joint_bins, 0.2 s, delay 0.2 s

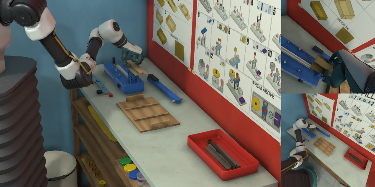R joints 20 18 88 -14 -85 53, 505 -438 123, 2 -3 -100, 54 -84 3, 10, tips 18 29 107, 19 64 108, 6 45 63, -10 42 56, -22 41 51. Torso joints 431. Base. Camera -1344 -776 859, 90 15 -42, 16 -99 0

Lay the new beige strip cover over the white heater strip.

152 114 89 112 141 135 0 128 128 128 128 128 128 128 128 128 128 128 128 128 128 128 128 128 128 128
